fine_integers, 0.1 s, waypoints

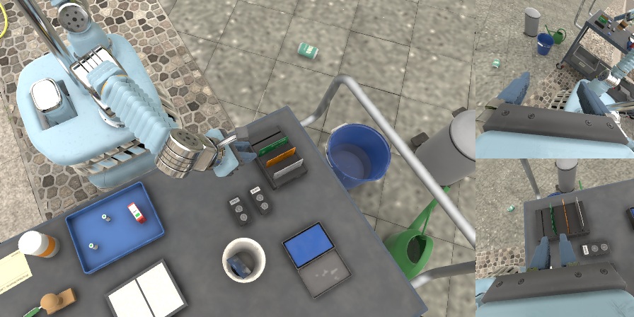R 296 -661 899, 68 1 -73, 0 -100 -1, 22. L 390 299 950, 29 -79 -53, -88 -44 18, 94. Camera 117 -925 1640, 19 32 -93, 88 -48 1
29603,-66130,89950,-29177,8,-11411,2195,39011,29927,94985,20189,-11132,9556,9400

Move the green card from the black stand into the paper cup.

32516,-66009,86450,-29224,-90,-11435,2195,39000,29902,94999,20182,-11133,9569,9400
